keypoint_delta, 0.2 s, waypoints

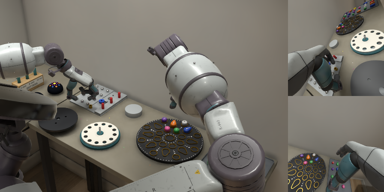R 173 683 1058, 0 100 0, 80 0 60, 119, tips 21 -14 152, 30 130 154, 6 130 155. L -263 899 1359, -4 100 2, -100 -4 -9, 27, tips 24 -25 135, 25 -90 136, 8 -54 93. Camera 962, 1 54 84, 100 -2 0

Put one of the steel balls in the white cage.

R500500500500500500500500500 L481502547504499495483501497t500492499i501506499m500500500
